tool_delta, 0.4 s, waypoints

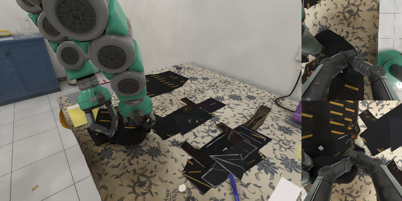R -41 349 425, 4 92 38, 98 -10 14, 0, tips 0 1 143, 12 0 146, -12 12 145. L -135 347 389, 29 92 -26, -82 10 -56, 0, tips 0 0 143, 12 1 146, -12 -9 145. Camera 1180, -1 52 86, 100 1 0

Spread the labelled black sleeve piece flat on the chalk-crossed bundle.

R500500500t500517489i500482490m500488495 Lt500482488i500518490m500514494
